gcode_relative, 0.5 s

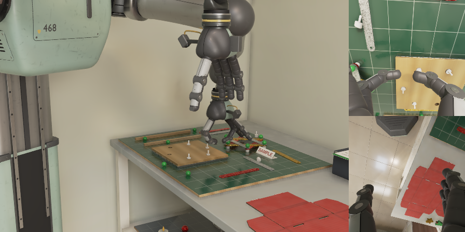R 475 97 306, 0 0 -100, 0 100 0, 126, tips 0 -75 145, 23 74 147, 0 74 147, -23 74 147. L 258 499 64, 0 1 -100, -45 -89 -1, 19, tips 0 19 129, 23 -103 129, 0 -18 131, -23 -102 129. Base. Camera 948 -688 487, -58 78 -24, 81 59 0

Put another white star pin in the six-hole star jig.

T2 G91 G1 X93.1 Y47.8 Z-8.2 A0.0 B-0.3 C-17.7 S19.1
